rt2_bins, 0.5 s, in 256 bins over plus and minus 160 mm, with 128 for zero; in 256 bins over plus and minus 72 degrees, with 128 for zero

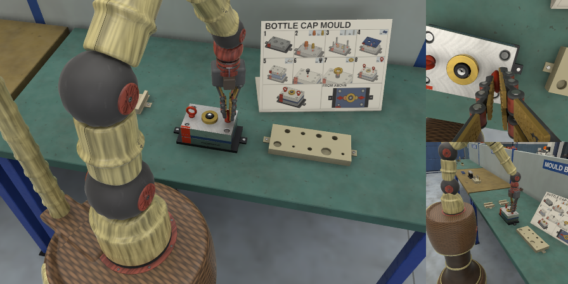R 507 80 982, 1 -1 -100, 63 -77 1, 6. Base. Camera -203 -402 1807, 53 40 -75, 59 -81 -2

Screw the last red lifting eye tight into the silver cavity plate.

0 128 128 128 128 129 107 175 128 128 128
